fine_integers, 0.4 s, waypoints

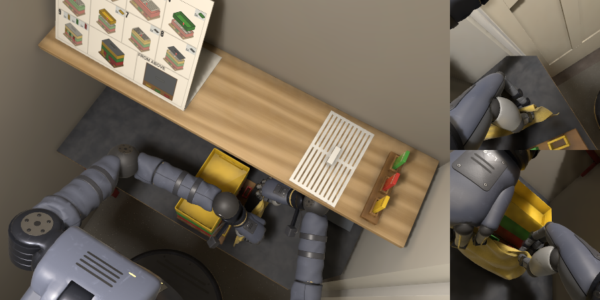R 504 -151 848, 0 14 -99, 3 99 14, 0, tips 16 44 121, 21 58 124, 4 58 124, -12 56 122, -28 58 110. L 370 -161 828, 0 7 -100, -4 100 7, 0, tips 15 -31 124, 21 -45 124, 4 -44 124, -12 -47 122, -28 -49 109. Base. Camera 160 -166 2115, 31 16 -94, 51 -86 3
50399,-15097,84762,453,31321,2217,0,1633,4430,12149,2082,5850,12405,435,5821,12442,-1247,5639,12181,-2751,5834,10955,36975,-16085,82753,561,-31375,-1107,0,1459,-3077,12390,2054,-4452,12361,383,-4435,12430,-1244,-4728,12190,-2761,-4899,10926,0,0,0

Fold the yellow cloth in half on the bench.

50361,-17639,82652,460,31367,1474,0,1637,4612,12126,2069,5696,12314,436,5792,12406,-1249,5696,12182,-2707,5897,10955,37016,-18403,80783,575,-31379,-649,0,1569,-4064,12117,2008,-4075,12211,402,-4324,12371,-1245,-4726,12192,-2753,-4921,10919,-1,0,0
